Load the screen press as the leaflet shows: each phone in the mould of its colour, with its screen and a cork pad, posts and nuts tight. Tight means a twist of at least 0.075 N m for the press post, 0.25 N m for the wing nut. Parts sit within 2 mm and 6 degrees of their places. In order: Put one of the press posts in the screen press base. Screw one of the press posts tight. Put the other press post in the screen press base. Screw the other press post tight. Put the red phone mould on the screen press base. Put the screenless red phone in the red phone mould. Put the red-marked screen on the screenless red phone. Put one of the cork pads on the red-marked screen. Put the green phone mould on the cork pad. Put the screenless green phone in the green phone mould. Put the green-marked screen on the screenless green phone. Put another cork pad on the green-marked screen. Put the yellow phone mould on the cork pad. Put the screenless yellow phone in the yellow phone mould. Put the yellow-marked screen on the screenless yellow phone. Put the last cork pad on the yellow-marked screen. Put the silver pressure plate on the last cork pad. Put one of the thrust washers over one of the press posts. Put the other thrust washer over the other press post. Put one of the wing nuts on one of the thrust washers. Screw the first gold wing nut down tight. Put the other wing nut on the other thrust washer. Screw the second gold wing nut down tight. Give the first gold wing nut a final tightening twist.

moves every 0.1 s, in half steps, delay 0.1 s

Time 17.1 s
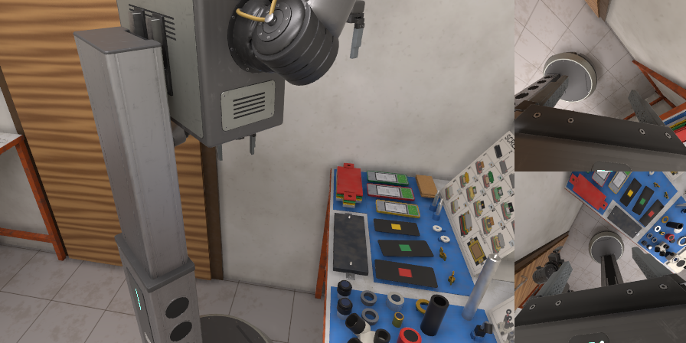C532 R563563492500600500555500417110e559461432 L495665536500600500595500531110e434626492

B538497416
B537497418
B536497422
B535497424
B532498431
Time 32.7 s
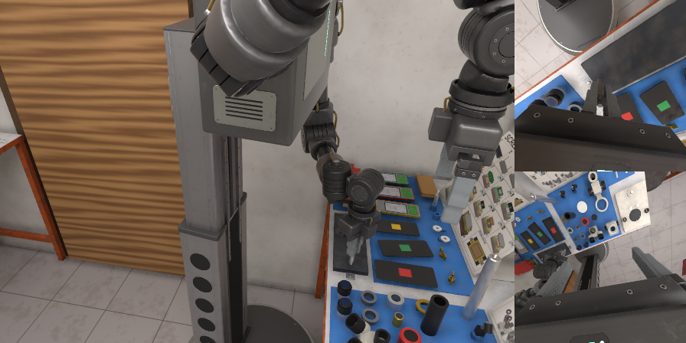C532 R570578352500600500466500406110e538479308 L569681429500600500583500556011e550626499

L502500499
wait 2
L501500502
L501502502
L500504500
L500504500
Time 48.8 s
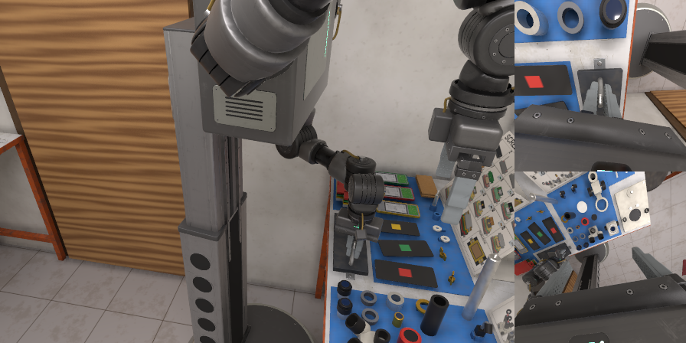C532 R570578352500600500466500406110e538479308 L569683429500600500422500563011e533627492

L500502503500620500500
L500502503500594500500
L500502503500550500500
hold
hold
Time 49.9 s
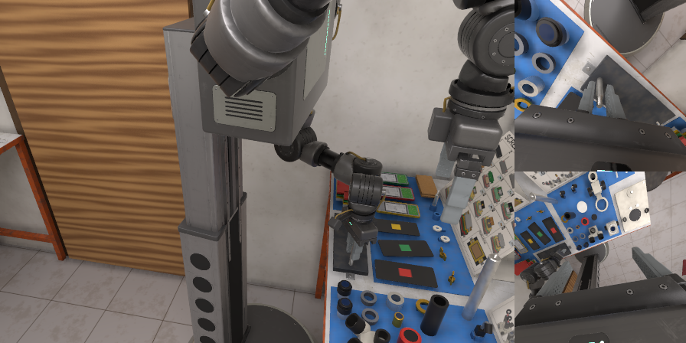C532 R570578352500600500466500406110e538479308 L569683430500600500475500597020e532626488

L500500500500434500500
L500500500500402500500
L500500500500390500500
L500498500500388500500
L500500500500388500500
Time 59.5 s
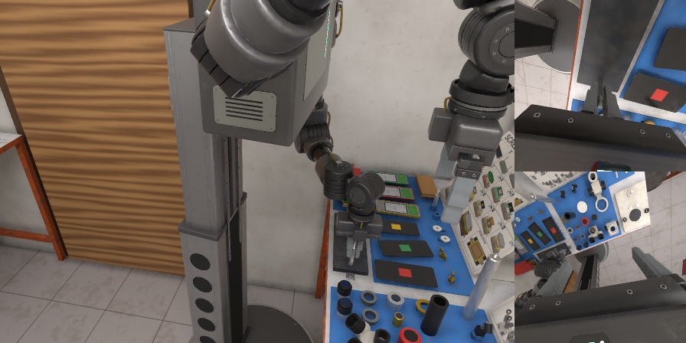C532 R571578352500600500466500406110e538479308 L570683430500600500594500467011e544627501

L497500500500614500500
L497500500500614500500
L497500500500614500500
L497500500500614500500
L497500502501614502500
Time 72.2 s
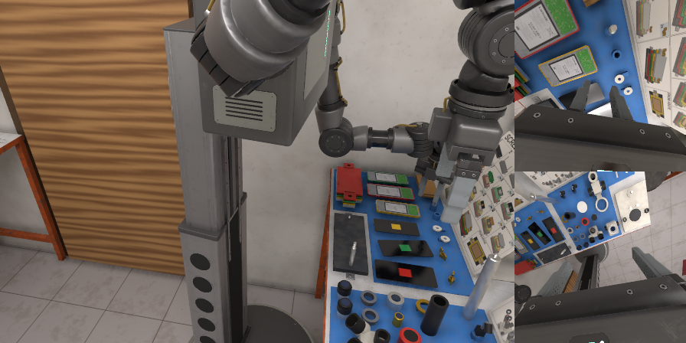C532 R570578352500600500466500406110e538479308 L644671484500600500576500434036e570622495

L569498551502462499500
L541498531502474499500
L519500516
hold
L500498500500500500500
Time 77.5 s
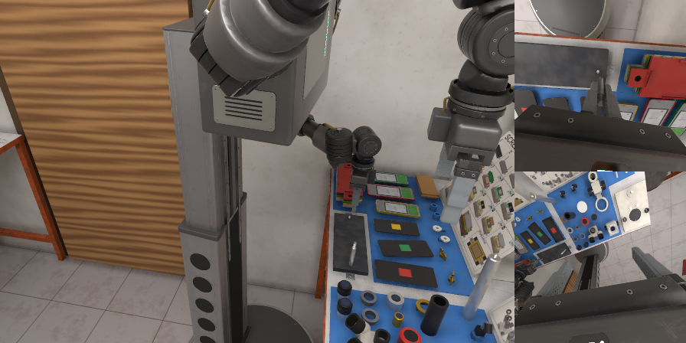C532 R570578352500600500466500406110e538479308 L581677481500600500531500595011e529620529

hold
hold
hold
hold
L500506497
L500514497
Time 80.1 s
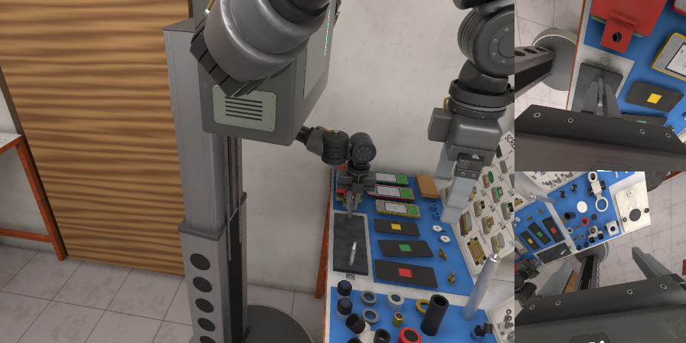C532 R570578352500600500466500406110e538479308 L580682481500600500595500468011e513621517

L500502500500620500500
L498502501500618500500
L500502500500620500500
L500502500500618500500
L500504500500618500500
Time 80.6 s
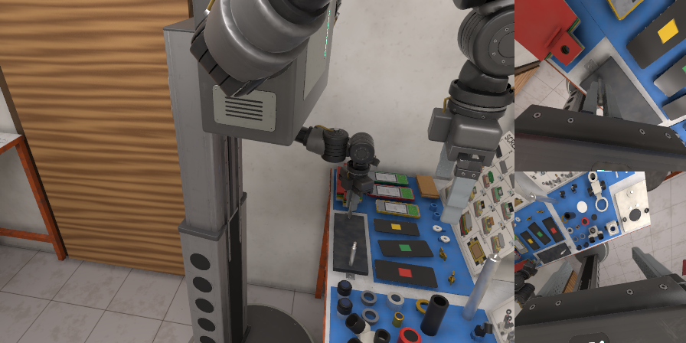C532 R570578352500600500466500406110e538479308 L580682481500600500522500402011e509620512

L500504500500620500500
L500504500500618500500
L500504500500618500500
L500504500500620500500
L500504500500620500500
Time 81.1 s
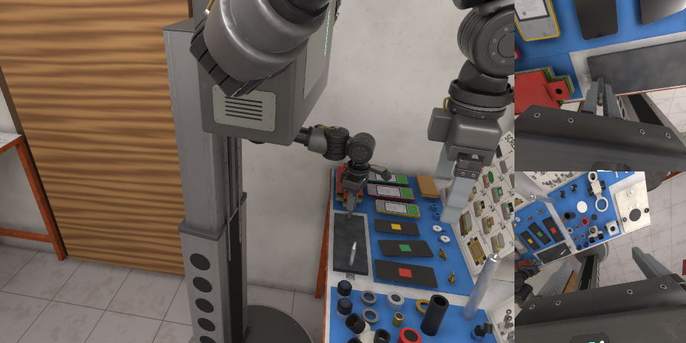C532 R570578352500600500466500406110e538479308 L580682481500600500428500430011e507620506

L500504500500620500500
L500504500500618500500
L500504500500618500500
L500504500500620500500
L500504500500620500500
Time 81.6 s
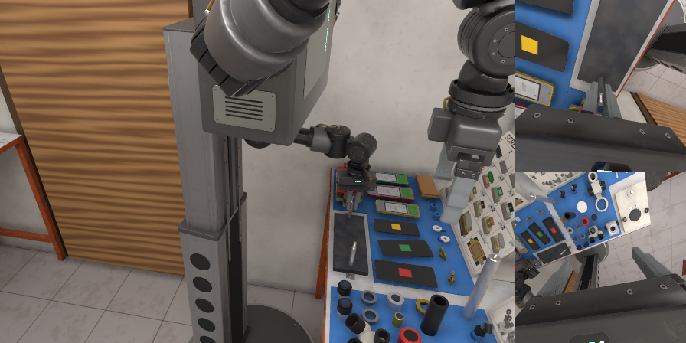C532 R570578352500600500466500406110e538479308 L580682481500600500403500525011e506621499

L500504500500620500500
L499504498500620500500
L499504498500618500500
L497504500500620500500e503502490
L497504500500620500500e500502497
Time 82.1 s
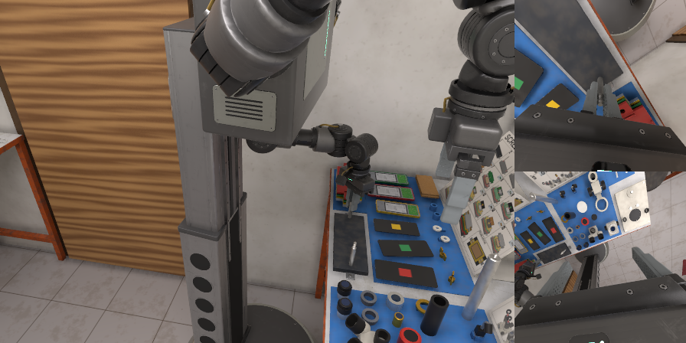C532 R570578352500600500466500406110e538479308 L580682481500600500471500596011e508621493

L497504500500620500500e500500500
L497504500500612500500e501500502
L497504500500574500500
L497504500500532500500
hold
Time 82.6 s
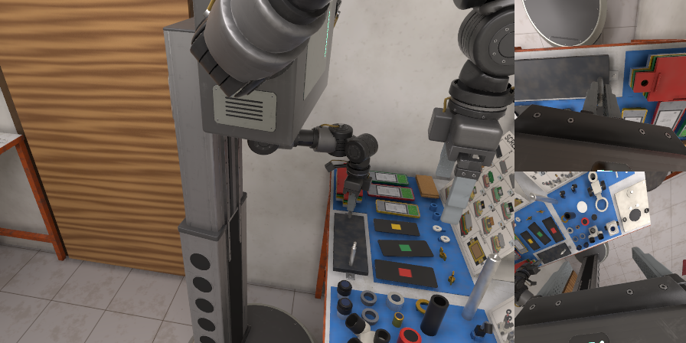C532 R570578352500600500466500406110e538479308 L580682481501600500552500586011e508621492

hold
L498504501501500502510
L498504501501500502509
hold
L500500500
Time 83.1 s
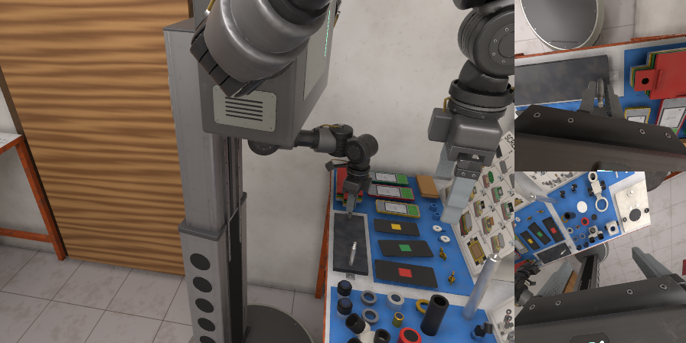C532 R570578352500600500466500406110e538479308 L580682481500600500552500585021e509622493

L502500499499492498500
L500500500499456498500
L500500500500416500500
L500498500500392500500
L500500500500388500500
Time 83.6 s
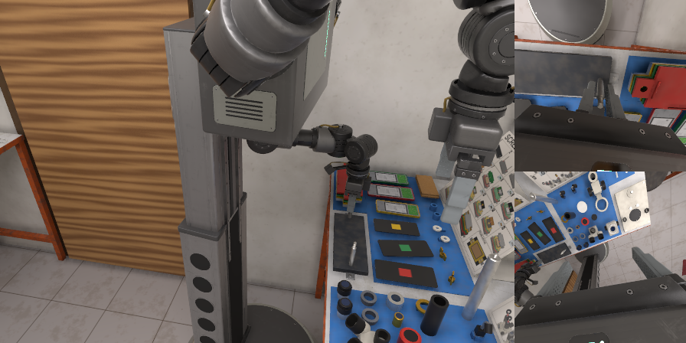C532 R570578352500600500466500406110e538479308 L580682481500600500517500599020e507621496

L500500500500388500500
L500500500500388500500
L500500500500386500500e494496532
L498500501500388500500
L498500501500388500500
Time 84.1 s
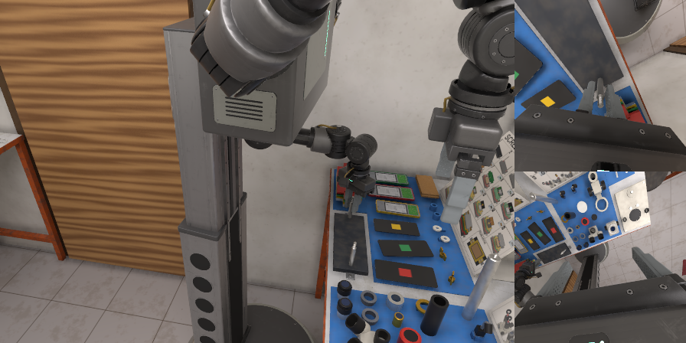C532 R570578352500600500466500406110e538479308 L580682481500600500427500568020e506621503

L501500502500386500500
L500500500500386500500
L500500500500386500500
L500500500500388500500
L500500500500388500500
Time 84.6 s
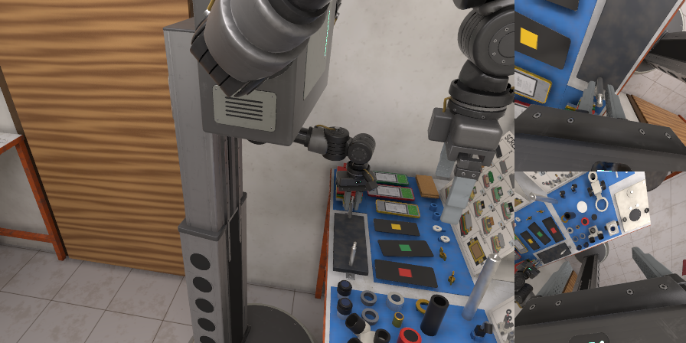C532 R570578352500600500466500406110e538479308 L580682481500600500403500477020e507620508

L500500500500388500500
L500500500500386500500
L500500500500388500500
L500500500500386500500
L500500500500388500500
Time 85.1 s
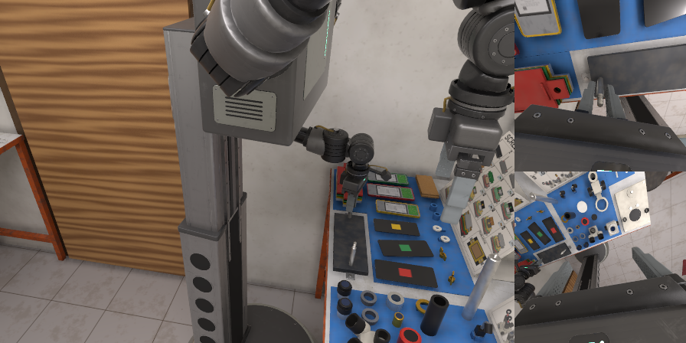C532 R570578352500600500466500406110e538479308 L580682481500600500465500406020e510620514

L500500500500388500500
L500500500500386500500
L500500500500388500500
L500500500500388500500
L500500500500386500500
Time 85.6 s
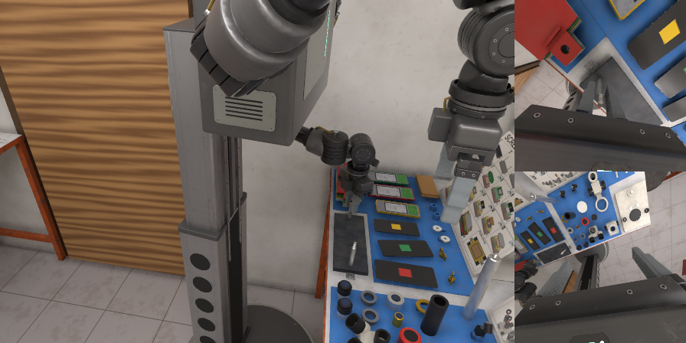C532 R570578352500600500466500406110e538479308 L580682481500600500558500419020e515621518

L500500500500386500500
L500500500498386501500
L500500500500388500500
L500498497500388500500
L500498500500386500500
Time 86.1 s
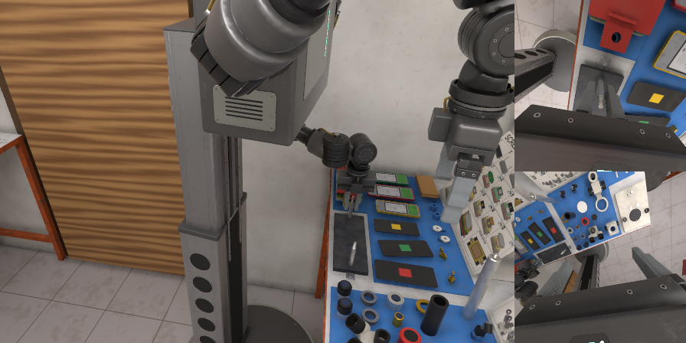C532 R570578352500600500466500406110e538479308 L580682481500600500600500504020e521622522

L500500500500388500500
L500500500500388500500
L501500502500388500500
L500500500500386500500e515502504
L500500500500394500500e506500501
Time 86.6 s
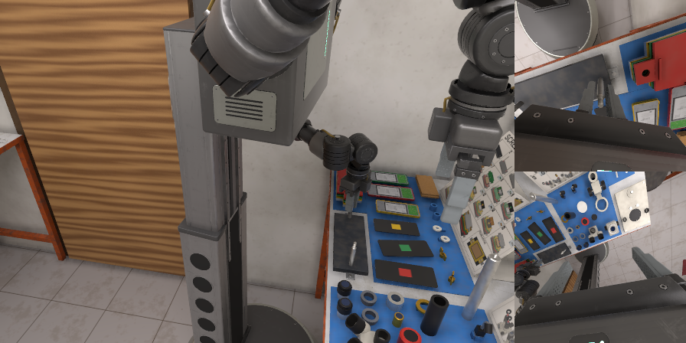C532 R570578352500600500466500406110e538479308 L580682481500600500552500585020e527622524

L500500500500430500500
L500500500
hold
hold
L500500500500500500480
hold
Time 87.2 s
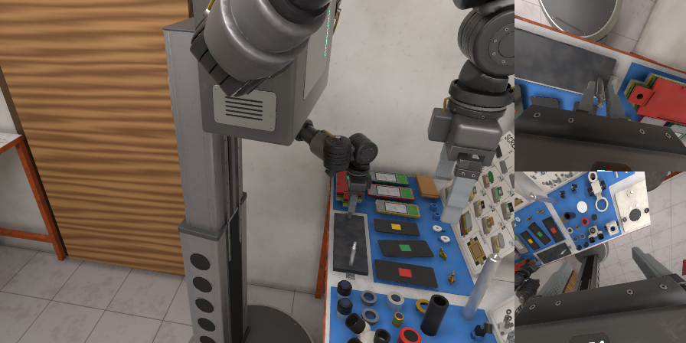C532 R570578352500600500466500406110e538479308 L580682481500600500514500599020e528622524

hold
hold
hold
hold
L500500500500524500500
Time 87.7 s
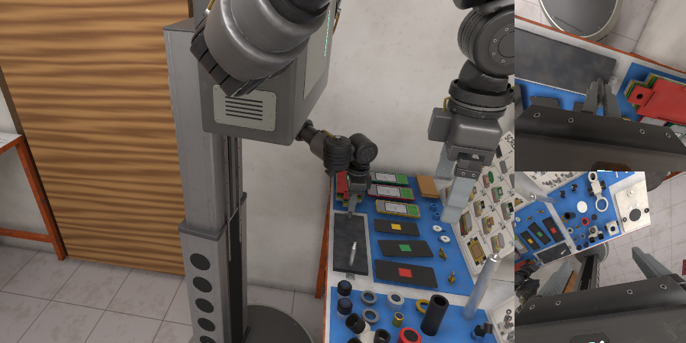C532 R570578352500600500466500406110e538479308 L580682481500600500514500599011e528622524

L500500500500566500500
L500500500500600500500
L500500500500612500500
L500500500500614500500
L500500500500614500500
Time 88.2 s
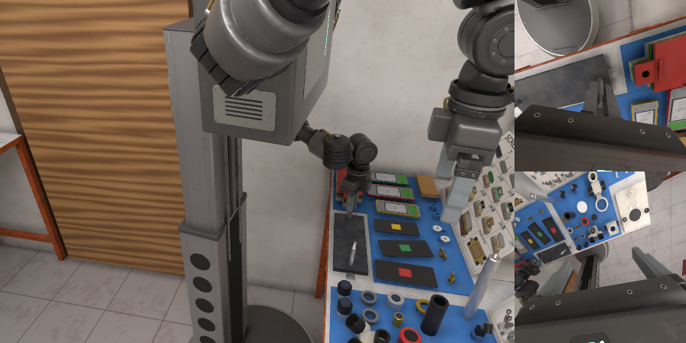C532 R570578352500600500466500406110e538479308 L580682481500600500579500561011e522622521

L500500500500614500500
L499500498500614500500
L499500498500614500500
L499500498500614500500
L499500498500614500500
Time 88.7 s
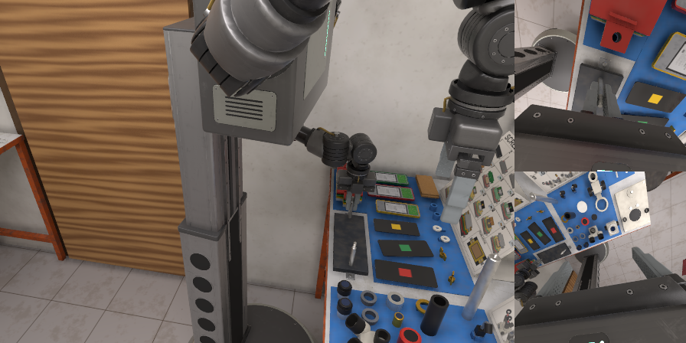C532 R570578353500600500466500406110e538479308 L580682481500600500595500468011e515621518

L499500498500614500500
L499500498500614500500
L499500498500614500500
L497500500500614500500
L497500500500612500500
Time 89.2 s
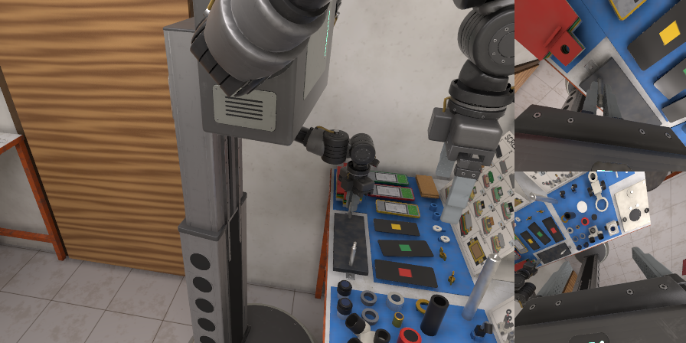C532 R570578352500600500466500406110e538479308 L580682481500600500525500403011e511620514

L497500500500614500500
L497500500500612500500
L497500500500614500500
L498502501500614500500
L498502501500614500500
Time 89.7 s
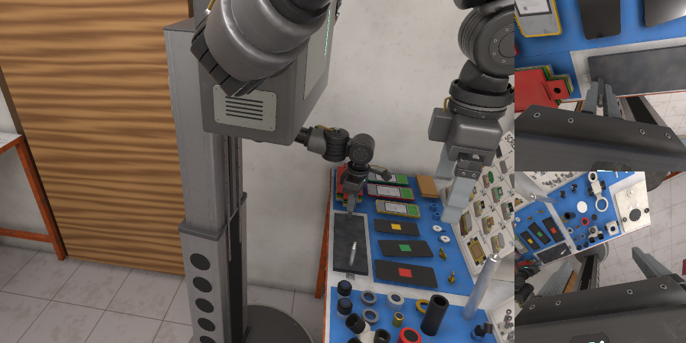C532 R571578352500600500466500406110e538479308 L580682481500600500432500426011e508620509

L498502501500614500500
L498502501500614500500
L498502501500612500500
L498502501500612500500
L498502501500612500500
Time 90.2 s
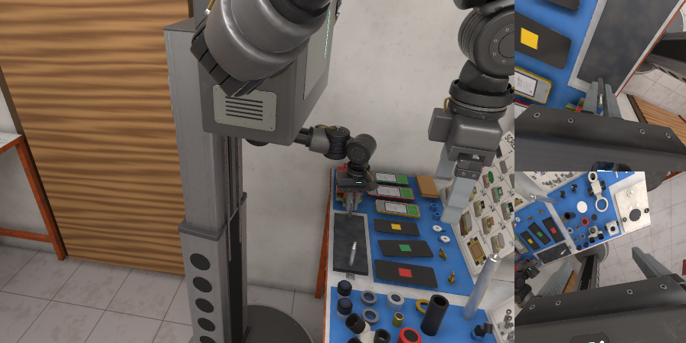C532 R570578352500600500466500406110e538479308 L580682481500600500401500515011e506620503

L498502501500614500500
L498502501500614500500
L498502501500614500500
L498502501500614500500
L500502500500614500500
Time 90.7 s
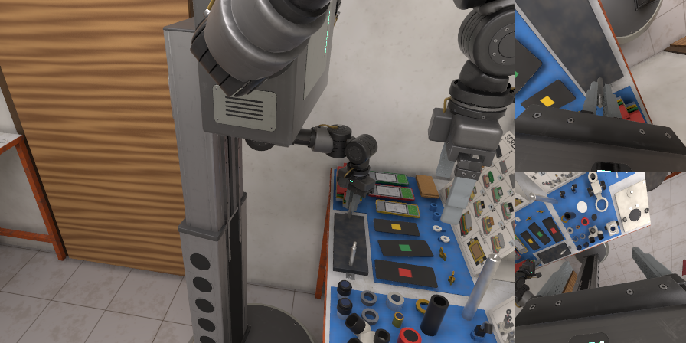C532 R571578352500600500466500406110e538479308 L580682481500600500459500591011e507621496

L500502500500614500500
L500502500500614500500e505502486
L500502500500614500500e500502497
L500502500500590500500e497500502
L500502500500548500500
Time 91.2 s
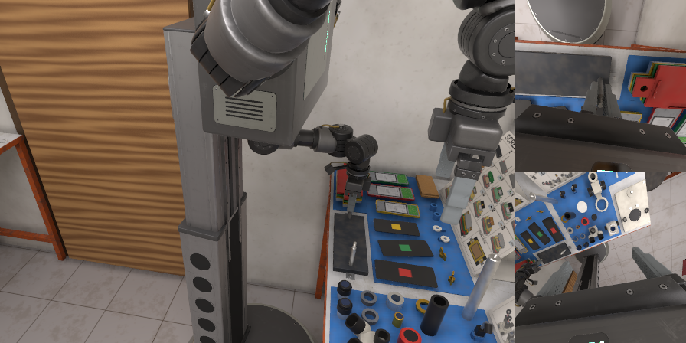C532 R570578352500600500466500406110e538479308 L580683481500600500550500587011e508622493

hold
hold
L500502500500498500510
L500502500500498500509
hold
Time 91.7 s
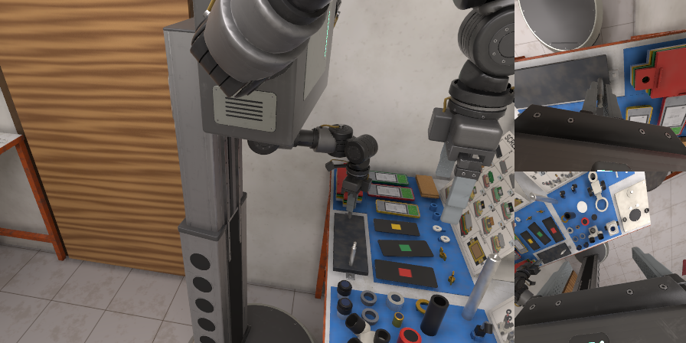C532 R570578352500600500466500406110e538480308 L580683481500600500555500583021e508622493

hold
L500500500500492500500
L500498500500454500500
L500498500500410500500
L500500500500384500500
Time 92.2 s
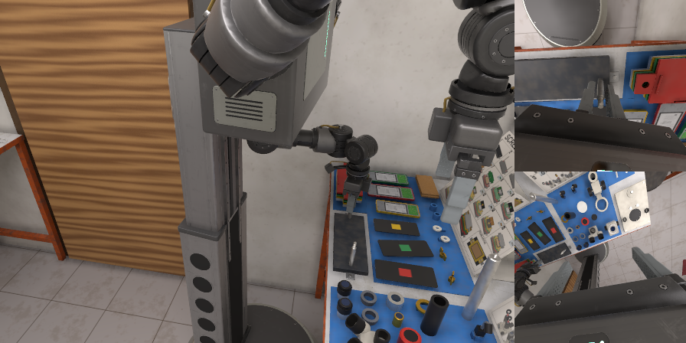C532 R570578352500600500466500406110e538479308 L580683481500600500517500598020e508621495

L500500500500380500500
L500500500500382500500
L500500500500382500500
L500500500500382500500
L500500500500382500500
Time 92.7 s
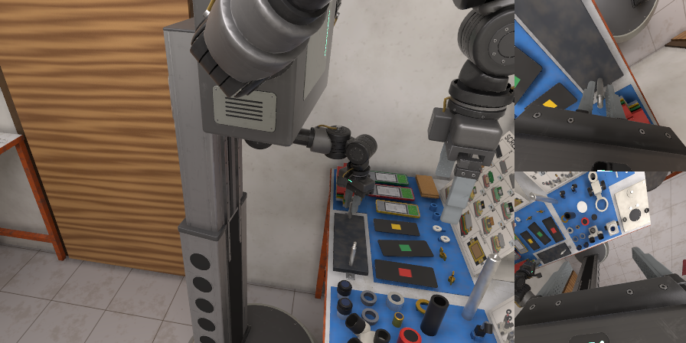C532 R570578352500600500466500406110e538479308 L580683481500600500431500573020e506621502

L500500500500382500500
L500500503500380500500
L500500500500382500500
L500500500500380500500
L500500500500382500500
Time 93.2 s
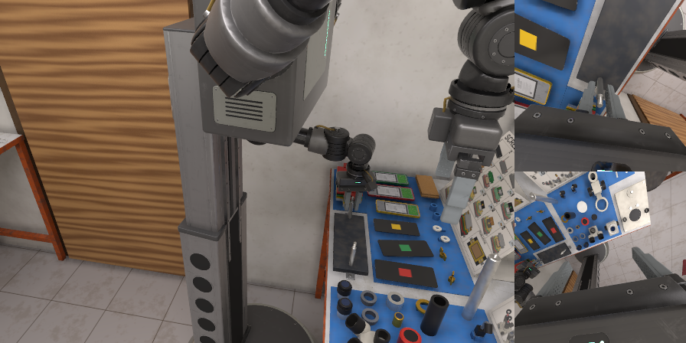C532 R570578352500600500466500406110e538479308 L580683481500600500402500478020e507621507

L500500500500382500500
L500500500500382500500
L500500500500380500500
L500500500500380500500
L500500500500382500500
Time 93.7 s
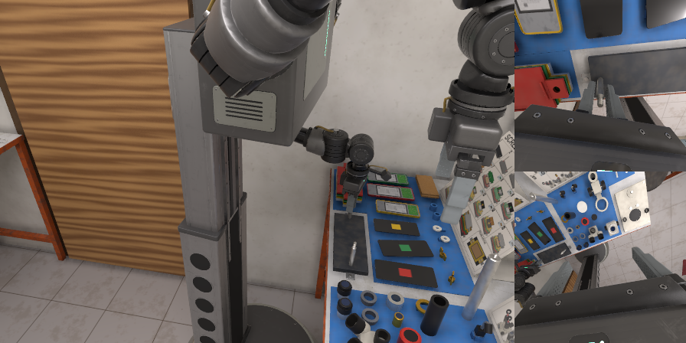C532 R570578352500600500466500406110e538479308 L580683481500600500469500405020e510621513

L500500500500382500500
L500500500500382500500e526502521
L500500500500380500500
L500500500500380500500
L500500500500382500500
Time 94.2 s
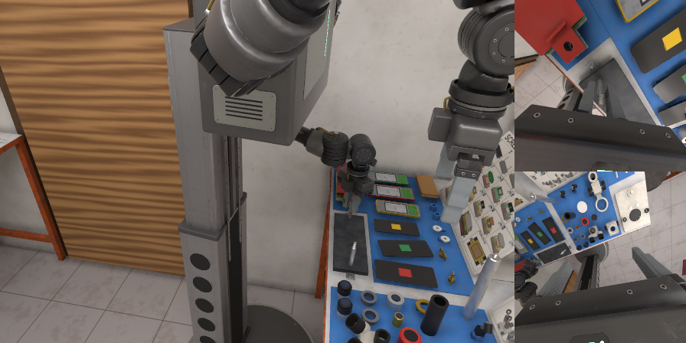C532 R570578352500600500466500406110e538479308 L580683481500600500567500425020e516621518

L500498500500382500500
L500500500498382501500
L502500499500382500500
L500500497500380500500
L500500500500382500500
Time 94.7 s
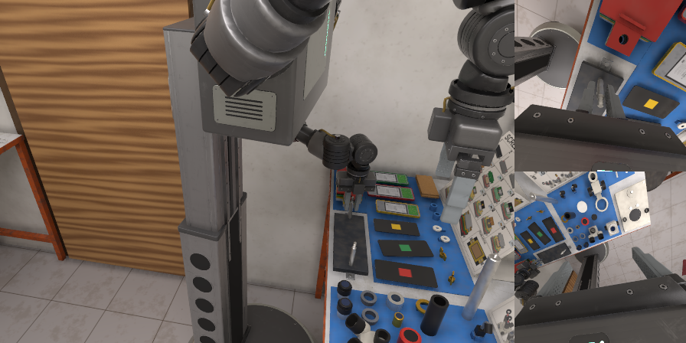C532 R570578352500600500466500406110e538479308 L580683481500600500598500519020e523622522

L500500500500380500500
L498500501500380500500e520502510
L501500502500382500500e506500505
L499500498498388501500
L499500498500428500500
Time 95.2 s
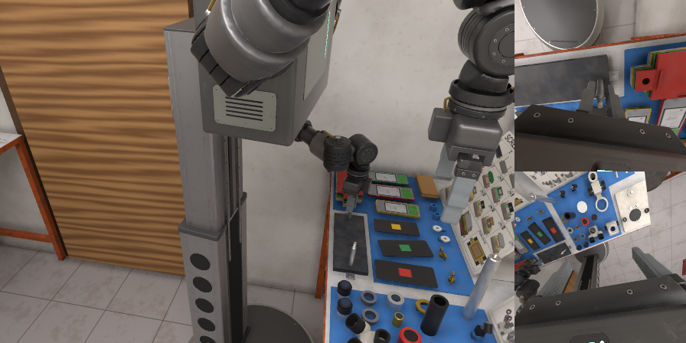C532 R570578352500600500466500406110e538479308 L580683481500600500535500594020e527622523

L500500500500470500500
hold
hold
hold
L500500500500500500480
hold
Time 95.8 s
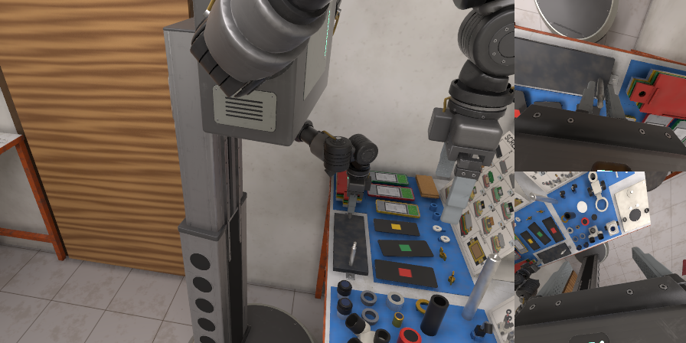C532 R570578352500600500466500406110e538479308 L580683481500600500523500597020e527622523

hold
hold
hold
hold
L500500500500526500500
L500500500500570500500
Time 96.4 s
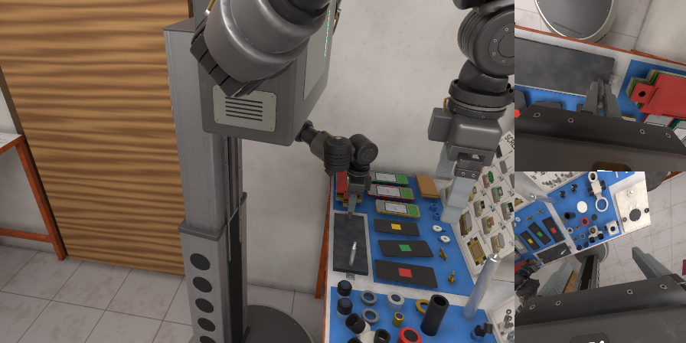C532 R570578352500600500466500406110e538479308 L580683481500600500528500596011e527622523

L499500498500604500500
L499500498500616500500
L499500498500618500500
L499500498500620500500
L499500498500618500500
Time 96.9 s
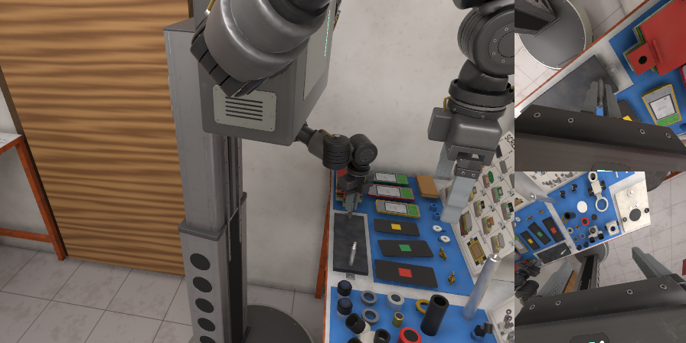C532 R570578353500600500466500406110e538479308 L580683481500600500595500532011e520622520

L499500498500620500500
L499500498500618500500
L499500498500620500500
L497500500500618500500
L497500500500620500500
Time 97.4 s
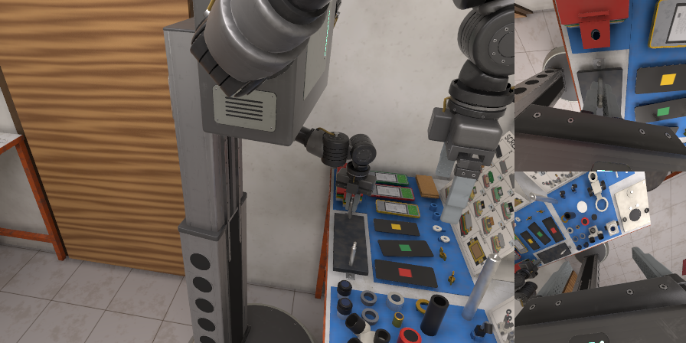C532 R570578353500600500466500406110e538479308 L580683481500600500576500435011e514621517

L497500500500620500500
L497500500500618500500
L497500500500618500500
L497500500500618500500
L497500500500618500500
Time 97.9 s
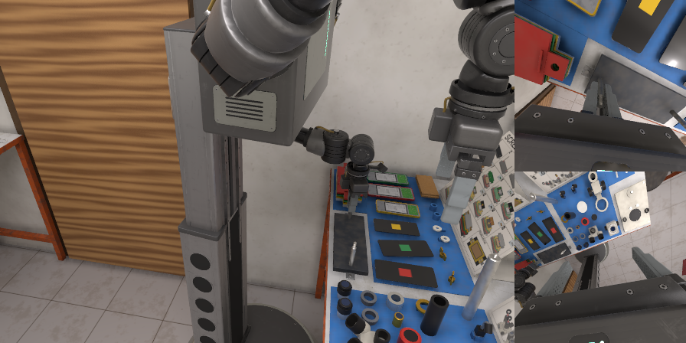C532 R571578352500600500466500406110e538479308 L580683481500600500483500402011e509621512

L497500500500620500500
L497500500500620500500
L498500501500618500500
L498500501500620500500
L498500501500620500500
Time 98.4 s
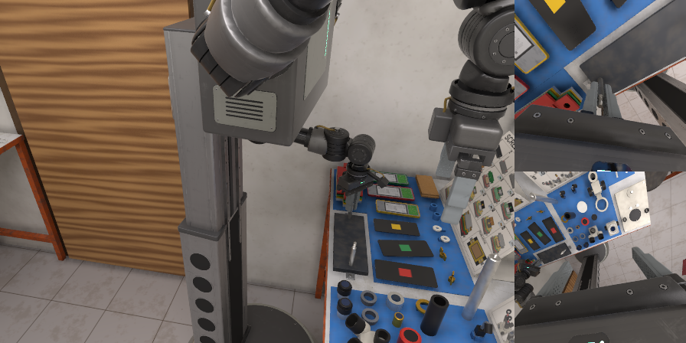C532 R571578352500600500466500406110e538479308 L580683481500600500406500465011e507620506

L498500501500620500500
L498500501500618500500
L498500501500620500500
L498500501500620500500
L498500501500620500500
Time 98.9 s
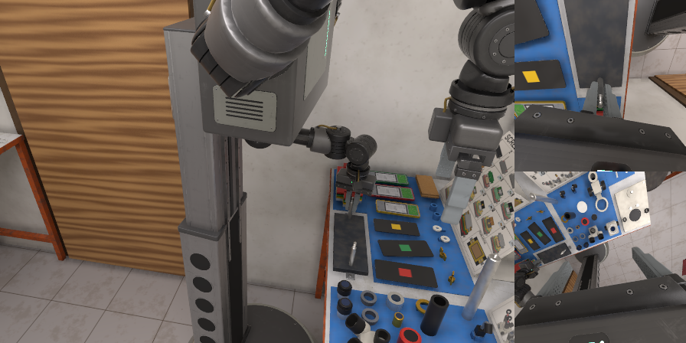C532 R571578352500600500466500406110e538479308 L580683481500600500422500563011e507621500

L498500501500620500500
L498500501500618500500
L500500500500618500500
L500500500500618500500e510502480
L500500500500620500500e506502491
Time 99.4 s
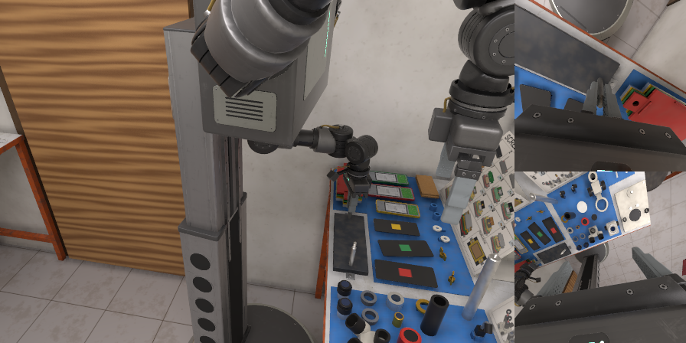C532 R570578352500600500466500406110e538479308 L580683481500600500525500597011e509622493

L500500500500594500500
L500500500500550500500
hold
hold
L499500498500500500510
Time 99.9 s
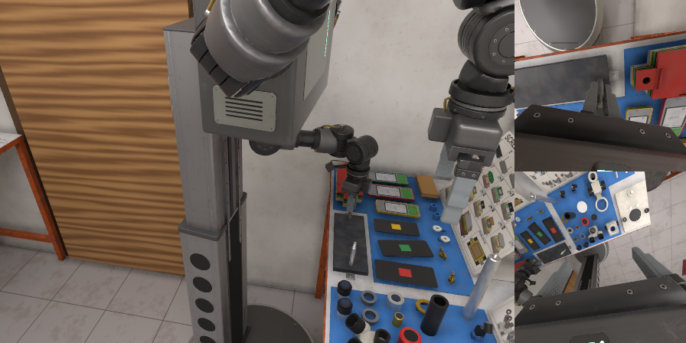C532 R570578352500600500466500406110e538479308 L580683481500600500555500584011e509622492

L499500498500500500509
hold
hold
L501500502500492500500
L500500503500454500500
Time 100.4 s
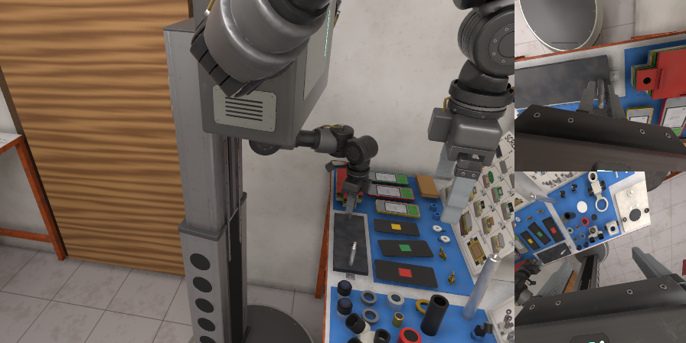C532 R570578352500600500466500406110e538479308 L580683481500600500553500585020e509622492

L498500501500412500500
L498500501500388500500
L500500500500382500500
L500500500500382500500
L500500500500382500500
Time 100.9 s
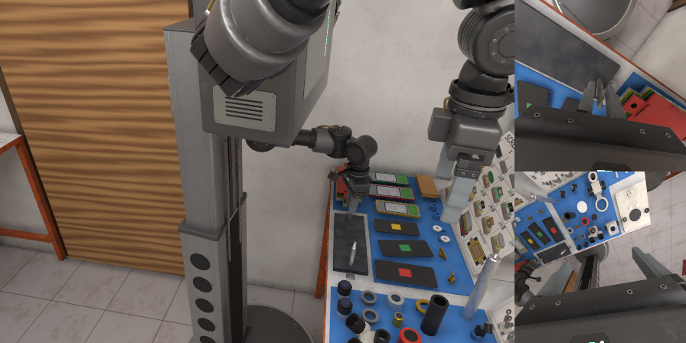C532 R570578352500600500466500406110e538479308 L580683481500600500467500595020e507621498

L500500500500384500500
L500500500500382500500
L500498500502384499500
L500498500502382499500
L501500502500384500500
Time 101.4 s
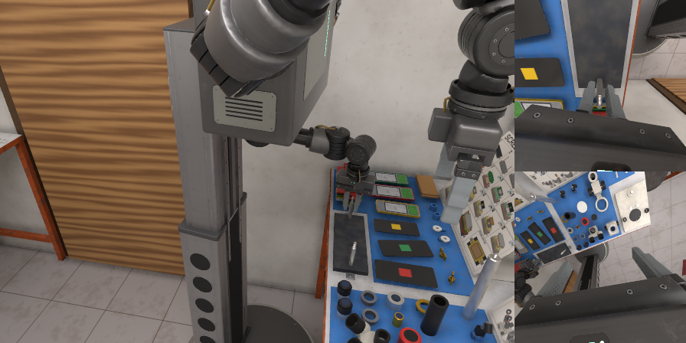C532 R570578352500600500466500406110e538479308 L579683481500600500402500522020e507621505

L500500500500382500500
L499500498500384500500
L500500500500382500500
L500500500500382500500
L500500500500382500500
